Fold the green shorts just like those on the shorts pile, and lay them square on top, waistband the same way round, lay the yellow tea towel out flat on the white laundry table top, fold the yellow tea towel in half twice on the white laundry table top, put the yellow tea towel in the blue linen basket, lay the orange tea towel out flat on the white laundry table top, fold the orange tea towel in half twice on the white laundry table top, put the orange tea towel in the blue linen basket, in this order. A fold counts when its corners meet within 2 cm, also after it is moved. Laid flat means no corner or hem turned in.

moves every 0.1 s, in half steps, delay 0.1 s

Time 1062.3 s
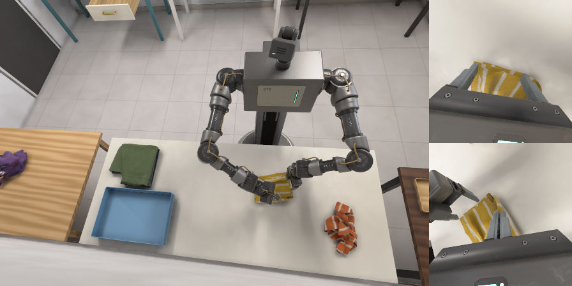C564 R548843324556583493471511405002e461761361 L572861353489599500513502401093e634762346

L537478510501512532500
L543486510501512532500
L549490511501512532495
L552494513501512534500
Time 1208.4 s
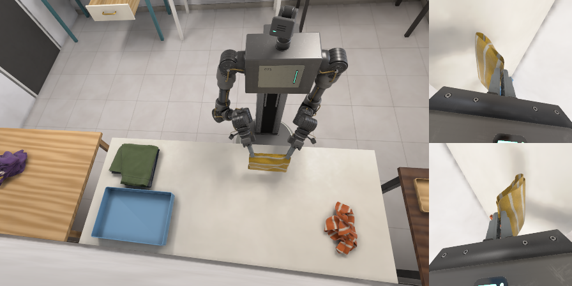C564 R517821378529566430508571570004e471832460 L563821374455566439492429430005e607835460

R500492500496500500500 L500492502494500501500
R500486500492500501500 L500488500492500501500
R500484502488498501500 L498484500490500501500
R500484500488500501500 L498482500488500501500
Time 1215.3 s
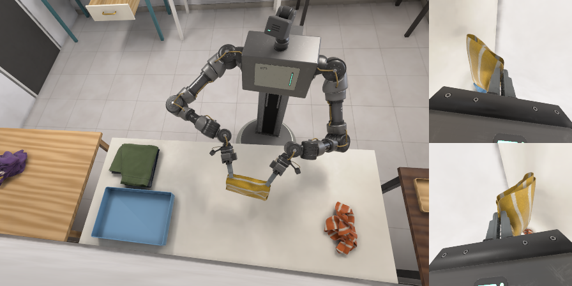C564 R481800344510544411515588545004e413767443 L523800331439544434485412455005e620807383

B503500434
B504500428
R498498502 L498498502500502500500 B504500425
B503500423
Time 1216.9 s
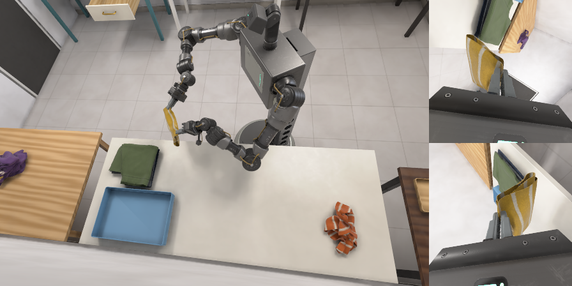C564 R390801461433544440545588514004e431767574 L405800419411544511455412486005e504806371

B503500438
B503500445
R500498498 L502500498 B503500449
R500500496 L500500496 B502500456
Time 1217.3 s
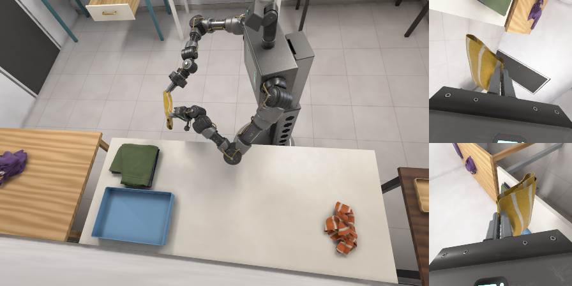C564 R387800491423544453547588505004e447767594 L394800447414544527453412495005e484806381

B502500462
B501500469
B501500475
L502500498 B501500482
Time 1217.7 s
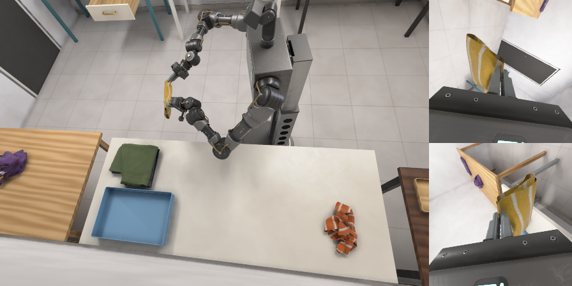C564 R388800509419544461547588500004e458767603 L390800464418544537453412500005e473806388

R500500496 L502500496500498500500 B501500490
hold
L500500498500500500500 B505500500
B512500501
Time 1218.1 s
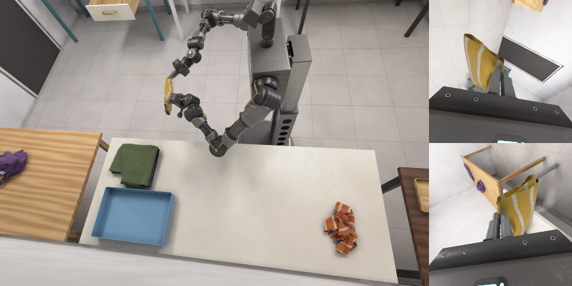C564 R389801513418544464547588499004e459767605 L389800468419544538453412501005e471807390

B519500500
L494504501 B526500500
B533500499
B540500499
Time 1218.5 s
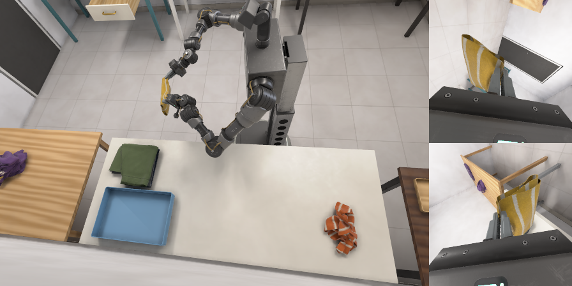C564 R379800512418543463547588499004e447767604 L380800467418544538453412501005e460806389

B546500499
R498500500 B552500500
B556500500
B561500500
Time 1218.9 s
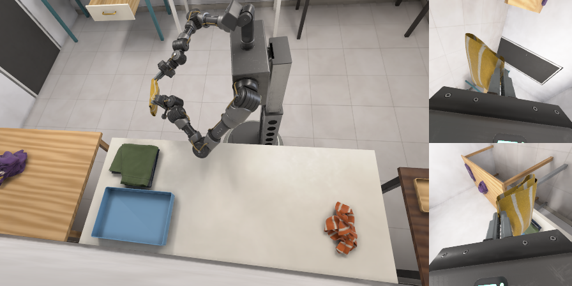C564 R359800512418543463547588499004e425767604 L360800467418544538453412501005e438806389

B563500500
B567500500
B570500500
B572500500
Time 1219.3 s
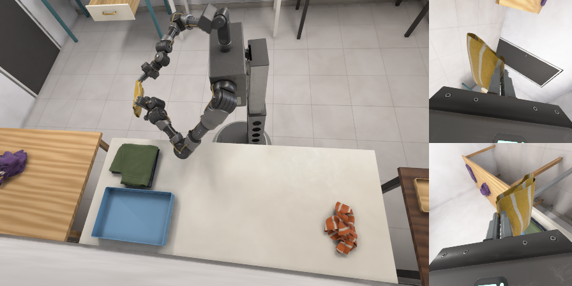C564 R330800511418543463547588499004e396767604 L331800467418544538453412501005e409806389

B572500501
B573500501
B570500500
B570500500
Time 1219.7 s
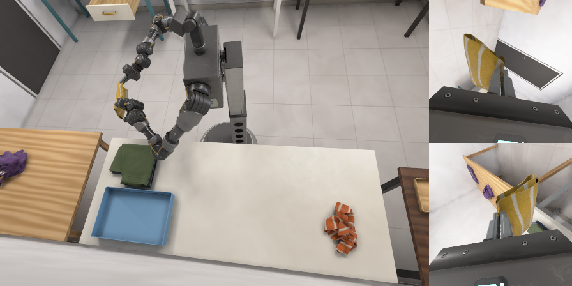C564 R298801511418544463547588499004e365767603 L299801466419544538453412501005e378806388

L502498500 B567500500
B565500501
B561500500
B556500500
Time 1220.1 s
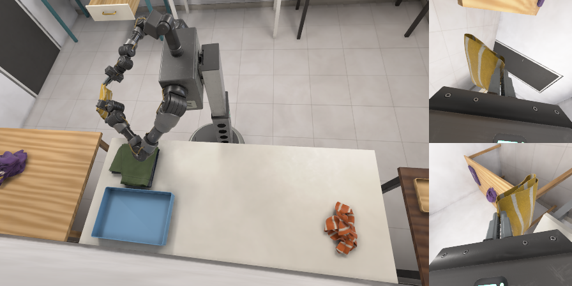C564 R269801510418544463547588499004e336767603 L270800465419544538453412501005e349806388

B550500500
B545500501
B540500500
B533500500
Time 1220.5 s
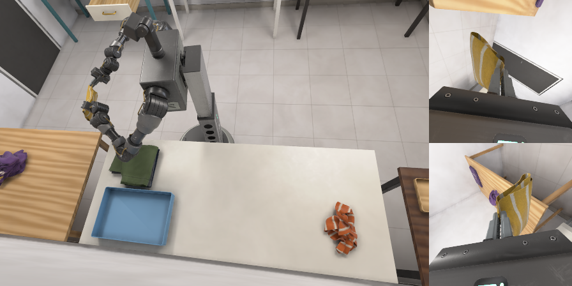C564 R248801510418544463547588499004e316767602 L249800465419544538453412501005e329806387

B526500500
B519500500
B513500500
B505500501
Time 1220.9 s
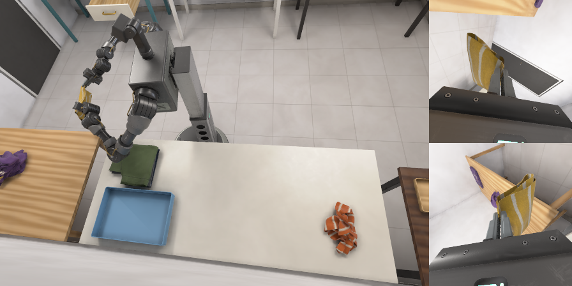C564 R237801510418544463547588499004e307767602 L238800465419544538453412501005e320806387

B501500505
B501500512
B504500521
B506500529
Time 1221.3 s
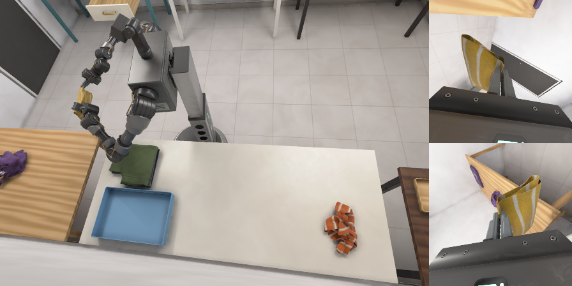C564 R236800506419543461547588500004e302767599 L238800462418544536453412500005e322806385

R496502496 L496502496 B507500537
R498502496500498500500 L498502496 B508500543
B509500549
R502498500500500500500 L504498498 B511500556
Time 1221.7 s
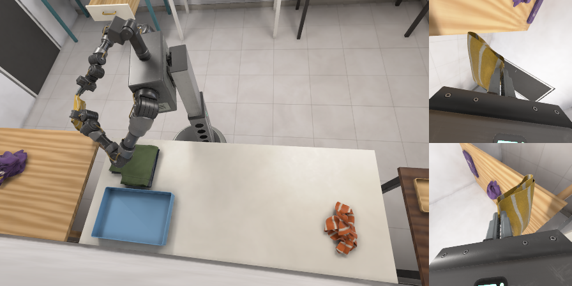C564 R231801487424544452547588506004e285767586 L238800442414544526453412494005e332806375

R500498498 B512501563
B513501568
R500500496 B514501572
L502500498 B515501575
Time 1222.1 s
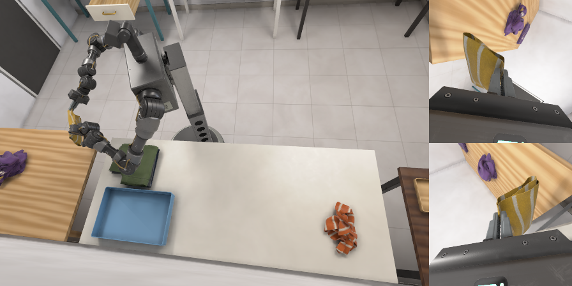C564 R228800453435544438545588515004e261767560 L244800411411544509455412485005e349806363

B515501578
R502500500 B515501580
L502498500 B516501582
R502500498 B516501582
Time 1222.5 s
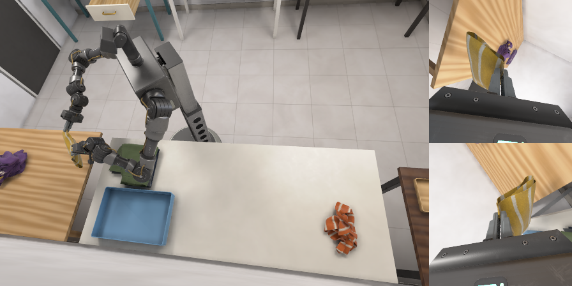C564 R233800412452544424540588525004e240767523 L259800375411544487460412475005e373806354

B516501582
B515501583
B515501579
B515501576
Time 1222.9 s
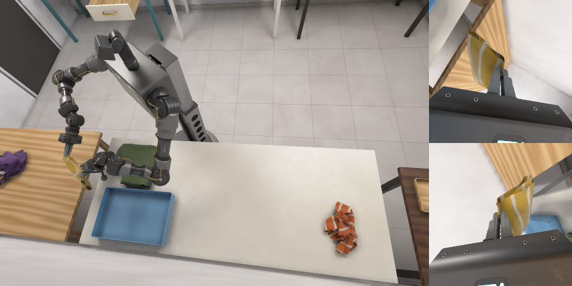C564 R249801372472544415532588534004e228767482 L283800343417544466467412466005e399806351

B514501572
B513501570
R500500502 B512501563
B511501558
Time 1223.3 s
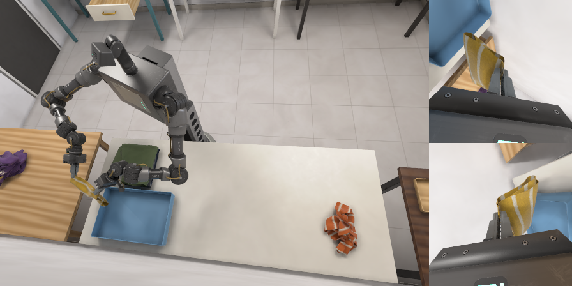C564 R271801342491544410524588541004e226767445 L310800320426544449476412459005e421806353

B510501553
L498500502 B509501546
R498498502 L498500502 B508501537
B506501530
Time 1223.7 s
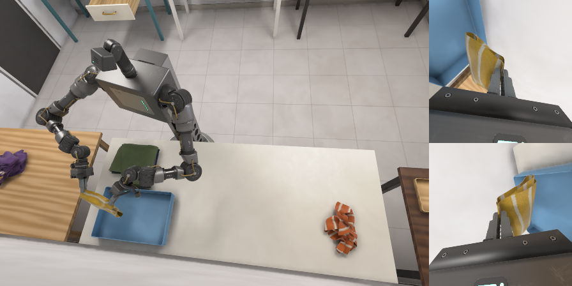C564 R290801324505544410518588544004e229767421 L332800308435544438482412456005e435806357

L498498502 B505501523
L498498502 B503500515
R498500504 L496498502
R496500502
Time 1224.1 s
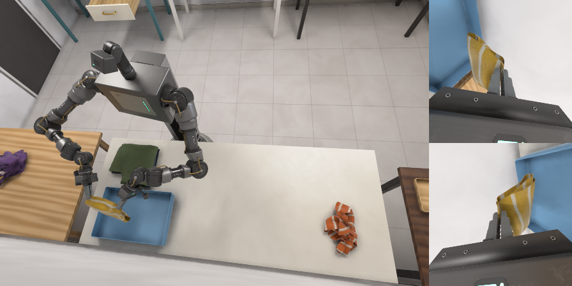C564 R298800317510544411515588545004e231767413 L340800305439544434485412455005e439806359

hold
hold
R502500500
hold
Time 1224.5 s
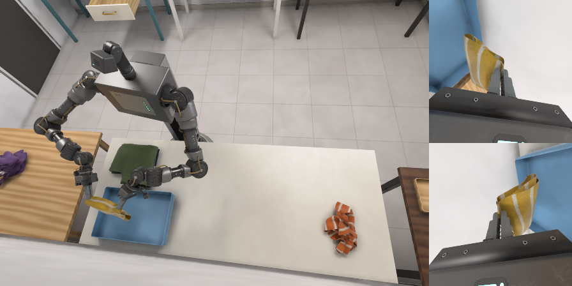C564 R297800318510543411515588545004e231767413 L340800305439544434485412455005e439806359

hold
hold
hold
hold
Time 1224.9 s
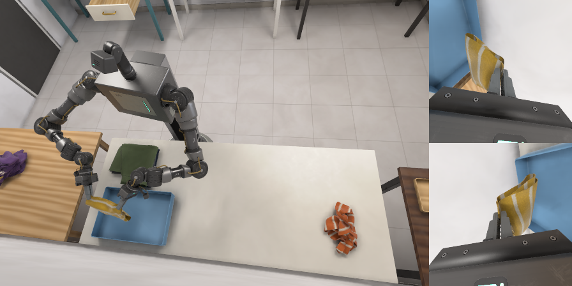C564 R297800318510544411515588545004e231767413 L340800305439544434485412455005e439806359

R500500498
R501500490504498500500 L501500494504498500500
R502500482506496499500 L503500488506496499500
R501502470512496499500 L502502482510496497500
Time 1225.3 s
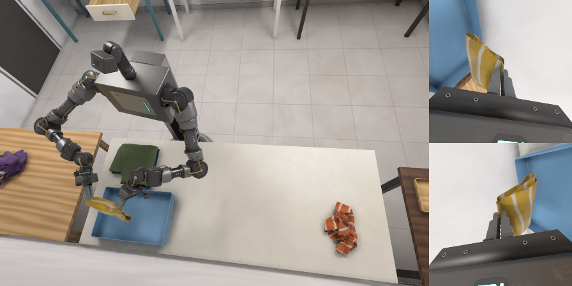C564 R297800316511545411515588546004e231766411 L340800304440545434485413454005e438806358

R500506462516494496500 L504506476514494497500
R500508458518492496500 L503508474518492496500
R500514460518492496500 L505514473518492496500
R500514462516492496500 L504514476516492496500
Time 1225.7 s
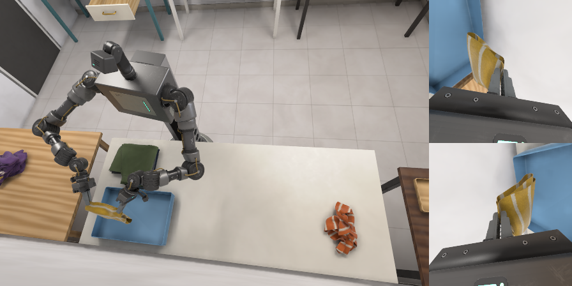C564 R297802308516553417514582556004e235762405 L341802299444553437486418444005e432802354

R500516464516492496500 L504516476516492496500
R500516464518492498500 L502518478518492496500
R501520466518492498500 L502520478518492496500
R501522470518494496500 L502522478518492496500
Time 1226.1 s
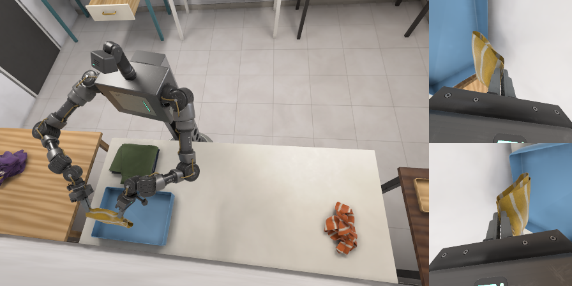C564 R297805300522563425513574566004e241760398 L341805294449562440487426434005e427798352

R499522472516494496500 L502524478516494496500
R499522474516492496500 L502522480516494496500
R499526474516492498500 L500524480516492496500
R497528474518494498500 L498528480516494496500
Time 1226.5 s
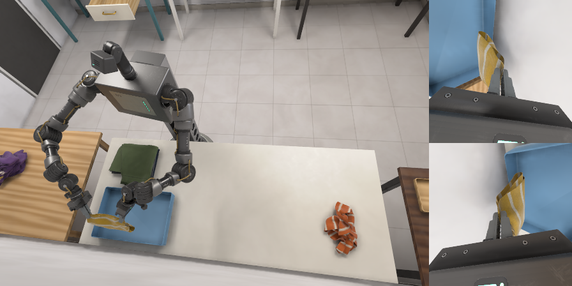C564 R297811294528570434511566575004e247758392 L342810289453570446489435425005e422795349

R498532476518498498500 L500534478518496496500
R498536478516500498500 L500536478516498496500
R498538480514500499500 L498538480514500499500
R498542484516500498500 L498542484514500499500
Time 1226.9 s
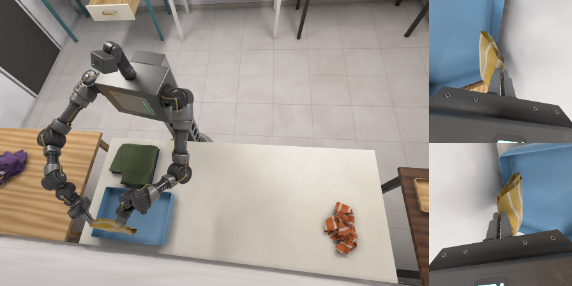C564 R297818289530577444511556582004e257758385 L341818285456577454489444418005e419792348

R499544488514500499500 L499542486514500499500
R499544494512500499500 L501544494512500499500
R498546500510500499500 L502546500510500499500
R501544508 L501544508
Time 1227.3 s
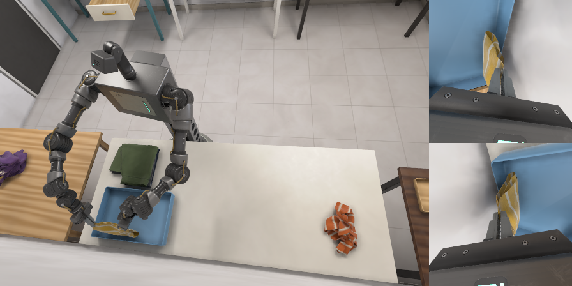C564 R296827287532582451511548587004e267759380 L341827282457581461489453413005e417791347

R501542514504500500500 L501542514
R500536522 L502536524
R503532532500500500500 L503532530
R504526538 L504526536
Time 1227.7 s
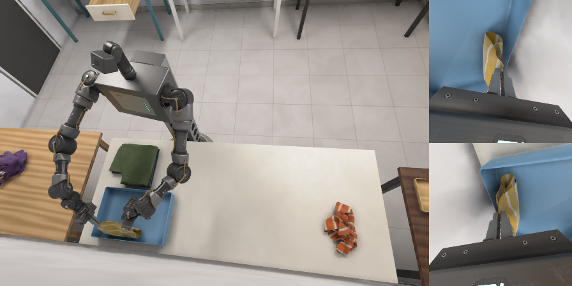C564 R297836290532583453511545588004e265764383 L341836286457582462489454412005e420796351

R504524540498500500500e455520531 L504524540
R504524538498500500500 L504526538498500500500
R504528536498500500500 L504528536
R503530534498500500500 L503530534498500500500
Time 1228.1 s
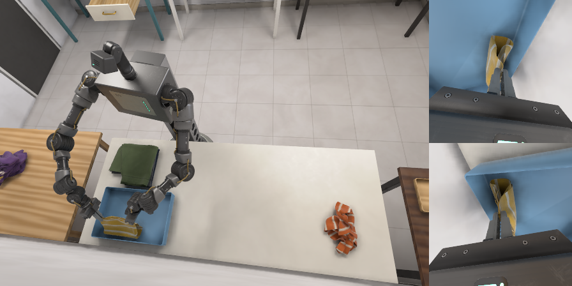C564 R298841298531582452511547588004e256769389 L342841294457582462489453412005e423803356

R503532532498500498500 L503530532496500500500
R503532532498500498500 L503534532
R503532530496500500500 L503532530496500500500
R505526526 L502526524
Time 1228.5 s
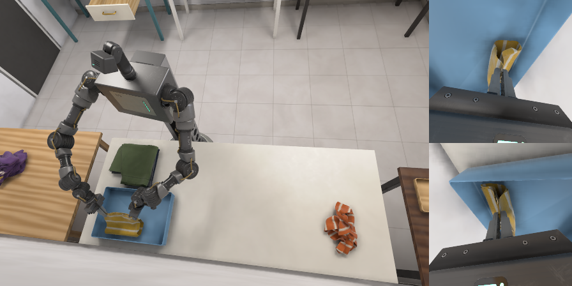C564 R298848305532581450512549587004e252775395 L343848300457581460489451413005e427809361

R504520518 L502520518
R501510508 L501510508
hold
hold
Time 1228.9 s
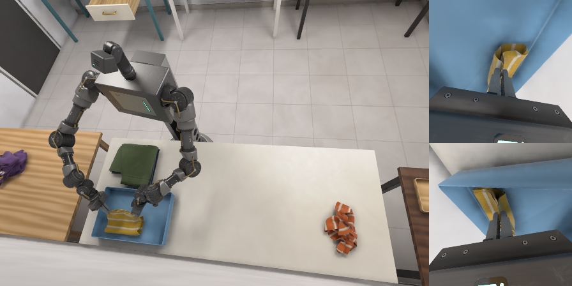C564 R299851308531580449511550586004e251777396 L343851303457580459489450414005e429811363

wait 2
R500500502 L500500502
R501504506 L501504506
R499508508 L503508508
R499508508 L503508508
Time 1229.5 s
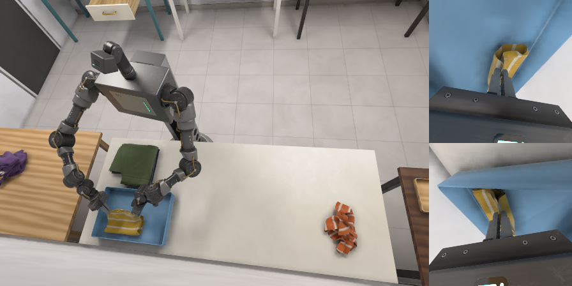C564 R299852308531580449511550586004e250778397 L343852304457580459489450414005e429812363

R501508508 L503508508
R501508510 L501508508
R501508510 L501508508
R501508508 L501508508
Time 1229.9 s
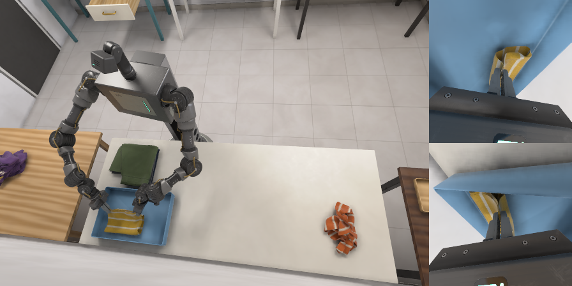C564 R299854310531580449511550586004e250779398 L344854305457580459489450414005e430813365

R501510508498500500500 L503510508
R499510508 L503510508
R499510506 L501508508498500500500
R501508506 L501508506
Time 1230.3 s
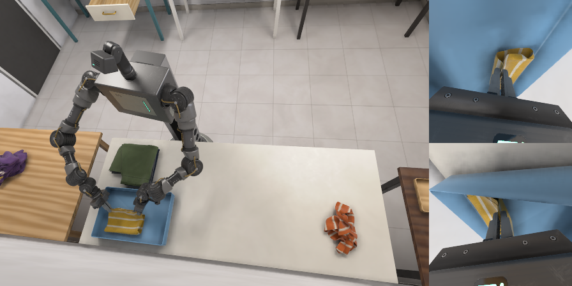C564 R298856312531580449511551585004e249780400 L344856307457580459489450414005e431814366

R501510508 L503510506
R501510508 L503510506
R501510508 L501510508
R501508506 L501510508
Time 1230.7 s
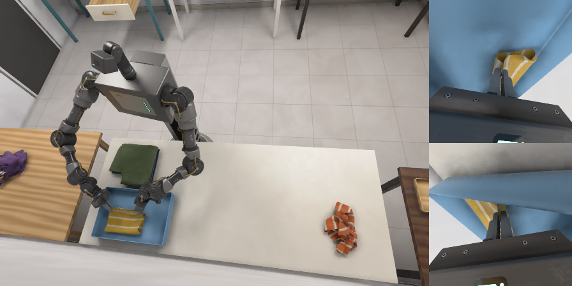C564 R299858313531580449511551586004e249782401 L344858308457580458489450414005e432815367

R501508506 L501510506
R501510506 L501510506
R501510506 L503510506
R501510506 L503510506
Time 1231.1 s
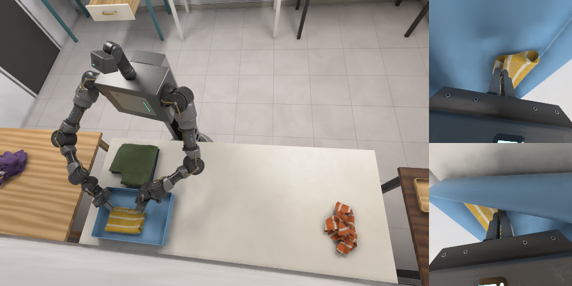C564 R299860314531580449511551585004e249783402 L344860310457580458489450414005e433816368

R501510506 L501510506
R501512506 L501510506
R501512506 L501510506
R500512504 L501510506
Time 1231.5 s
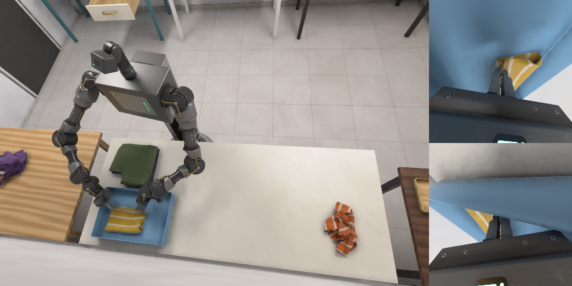C564 R299862315531580449511551585004e249784402 L345862311457580458489449414005e434816369

hold
R500504502
hold
R500502500
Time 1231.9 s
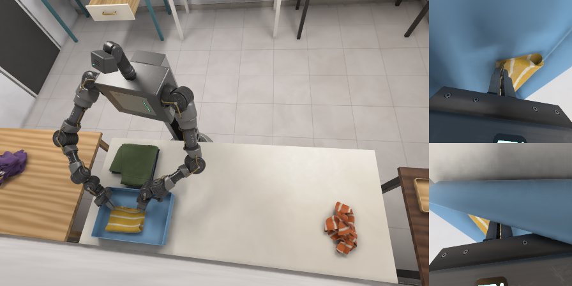C564 R299863316531580448511551585004e249785403 L345863311457580458489449414005e434816369

hold
R500502500502500500514 L500502500502500498513
R499498494 L497500494
R499494488 L497496488500500500500
L499494490
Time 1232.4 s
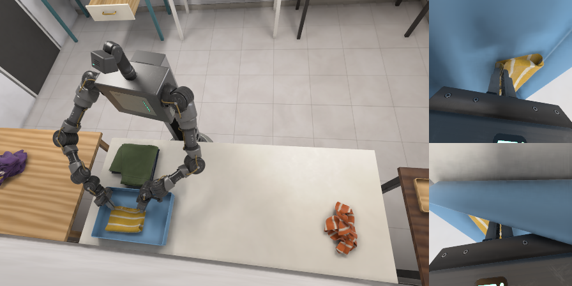C564 R299863315531580449511550586018e249784402 L344863311457580459489450414018e433816369

R500496496 L502496496
R500498500
hold
hold
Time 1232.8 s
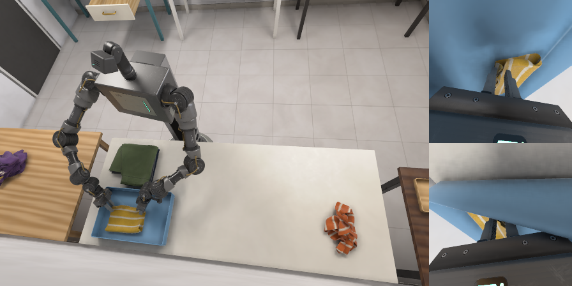C564 R299862314531580449511550586018e250784401 L345862310457580458489450414018e433816368

R500496502 L498496502
R501490506 L501490506
R501484512 L501484512
R502480516500500500503 L501482514500500500503
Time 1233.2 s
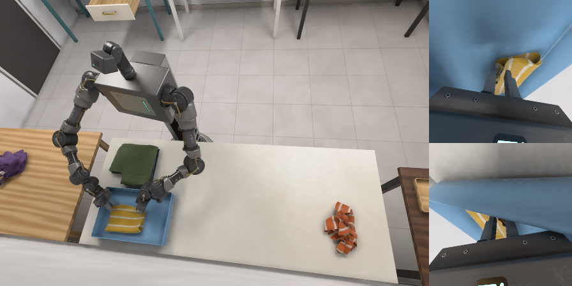C564 R299861315531580449511550586018e248783402 L345861311457580458489450414018e434816369

R501478514 L501478514
R501478512500498500505e484484506 L501476512500500500504
R501476510e486482503 L501476510
R503476510500500500503e486484503 L501476510
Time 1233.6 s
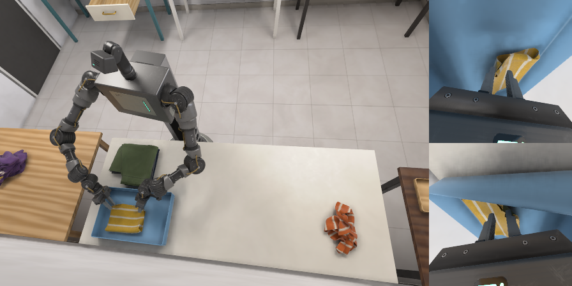C564 R299856318531580449511550586023e245780404 L345856313457580458489450414024e434816369

R501476510 L501476510
R501476510 L501476510500500500505
R501474508 L501474506
R503476506500500500504 L499476506
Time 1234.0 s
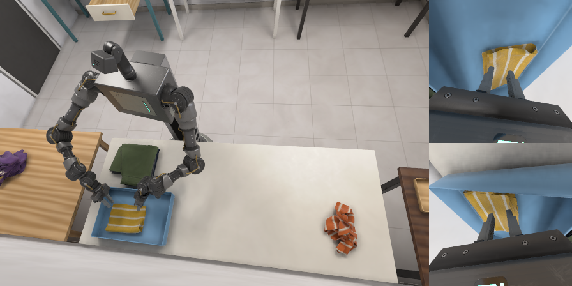C564 R299851320531580449511550586026e242778404 L345851315457580458489449414029e432816369

R500480504 L500480504
R500484502 L500486504
L500492502
hold
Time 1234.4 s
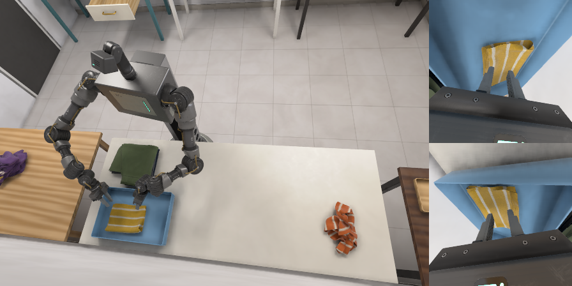C564 R299847321531580449511550586030e241776405 L345847316457580458489449414029e431816369

hold
hold
R502500502504500502497 L500500500504500498500
R502500504506500501493 L500500500508498495495
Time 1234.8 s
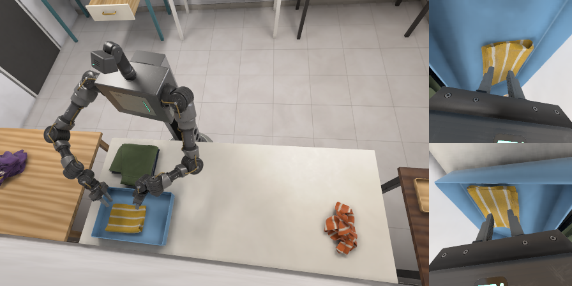C564 R300847321531581450511549586030e242776404 L345847316457581459489450414029e430816368

R502500502510500503500 L500502498510498495500
R502504504515502505491 L500504498512498495491
R504504504517502504500 L500504500513498493500
R505506506519500504496 L502504500515496492495e469474475
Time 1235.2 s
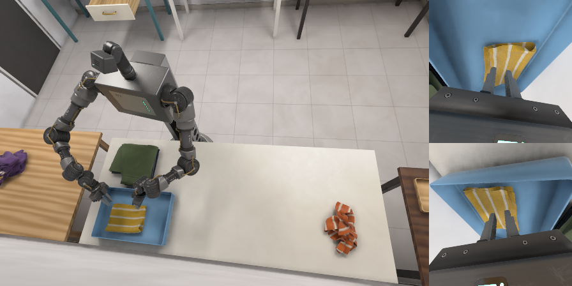C564 R300848322528586457511542590019e245774400 L345848316461585465488458410020e424813365

R504508504519500504500 L500506500515496492500e479466468
R504510504517502504496 L500508500515496492496e486462463
R506512503517502504500 L500508500515498492500e492458459
R504510504517500506500 L504508498513498493500e496454458
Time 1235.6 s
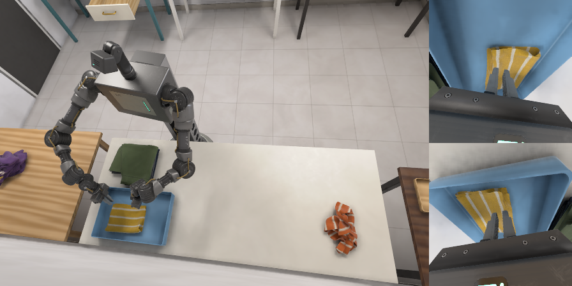C564 R301850322526591468510530595011e250771394 L345850316467591474489469406011e421806358

R506512503519500506500 L504510498513496493500e494456462
R506514503517502504495 L504512498515496492495e489460469
R506514503517502504500 L502512500515498492500e483464476
R504516504517500504495 L500512500515498492495e482466480
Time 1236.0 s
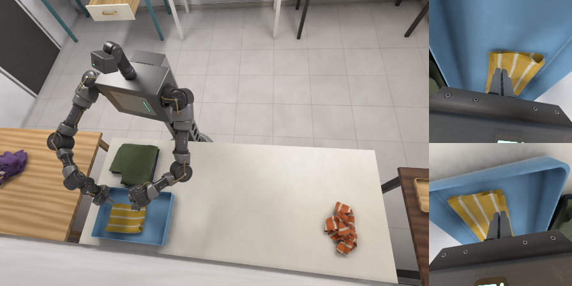C564 R302853323522595480510518598002e258770388 L346852315473595483489479403002e419797351

R506520501517500504500 L500516498515498492500e480470482
R508524503517500504500 L502520496516498494500e479474486
R508526503517500504500 L502524498516500494500e479478490
R506528501517502504500 L502526498514500495500e479476490
